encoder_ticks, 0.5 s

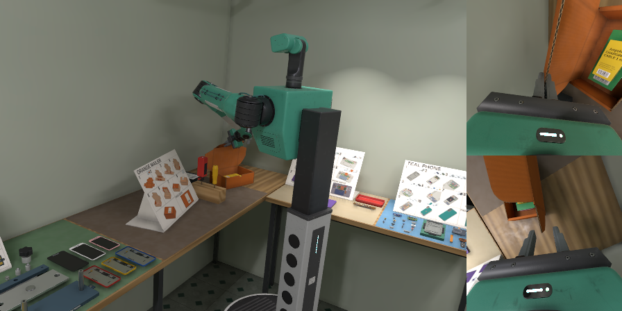R joints 88 49 -105 75 114 -66 -72, 673 -332 230, -2 35 -94, 100 1 -2, 36. L joints 96 -8 -125 93 37 -75 34, 624 -122 244, 82 0 -57, -57 0 -82, 2. Torso joints 842. Base. Camera -1084 1370 801, 71 -65 -26, -66 -75 7
3044,2608,850,2906,3340,1296,1230,36,3140,1961,622,3102,2473,1192,2438,2,842,0,0,2048

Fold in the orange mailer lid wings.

3045,2610,851,2910,3338,1296,1232,36,3075,1996,699,3164,2383,1069,2404,26,842,0,0,2048
